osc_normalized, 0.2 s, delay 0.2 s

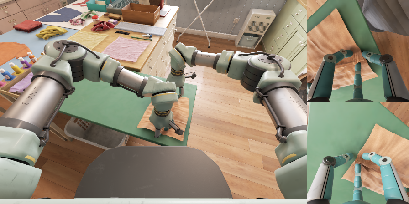R 578 -109 15, 0 -1 -100, -94 33 0, 27, tips 0 -21 147, 19 11 147, -18 11 146. L 370 -32 16, 0 0 -100, -95 33 0, 28, tips 0 21 147, 21 -11 147, -19 -11 147. Base. Head 0 52. Camera 102 -1 553, 62 0 -79, 0 -100 0

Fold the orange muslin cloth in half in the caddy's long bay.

[0.000, 0.000, 0.000, 0.000, 0.000, 0.000, 0.79, 0.000, 0.000, 0.000, -0.031, -0.016, -0.003, 0.040, -0.020, -0.006, 0.000, 0.000, 0.000, 0.000, 0.000, 0.000, 0.61, 0.000, 0.000, 0.000, -0.005, -0.006, 0.000, 0.000, 0.000, 0.000, 0.000, 0.000, 0.000, 0.000, 0.000]
